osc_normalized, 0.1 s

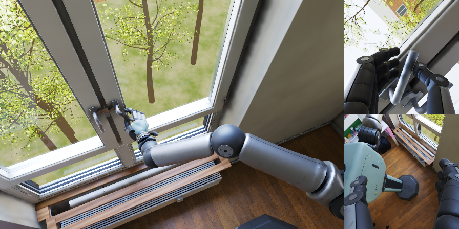R 372 -22 1577, -32 66 -68, 95 19 -26, 126, tips 0 -75 145, 23 74 147, 0 74 147, -23 74 147. L 185 1011 1134, 59 75 -30, -71 31 -63, 17, tips 0 23 148, 23 -12 147, 0 -12 147, -23 -12 146. Camera -251 626 2097, 46 19 -87, 39 -92 0

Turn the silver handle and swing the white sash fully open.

[0.000, 0.000, 0.000, 0.000, 0.000, 0.000, -1.00, 0.000, 0.000, 0.000, 0.000, 0.000, 0.000, 0.000, 0.000, 0.000, 0.000, 0.000, 0.000, 0.018, -0.014, 0.029, -0.056, -0.088, 0.033, 0.97, 0.000, -0.009, -0.004, 0.000, 0.000, 0.000, 0.000, 0.000, 0.000, 0.000, 0.000, 0.000]
